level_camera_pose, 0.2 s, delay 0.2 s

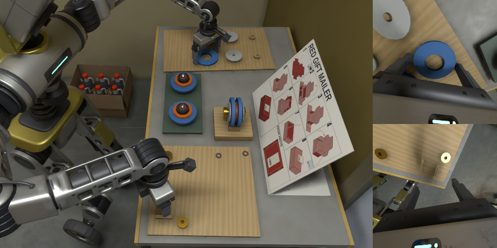R -72 767 332, 0 100 0, 49 0 -87, 81. L 85 885 1014, 0 100 0, -78 0 -63, 110. Base. Camera 909, 0 80 60, 100 0 0
R482692333500600500549500413081 L521721504500600500422500437110 B500500500

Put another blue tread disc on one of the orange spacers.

L521721504500600500422500437092
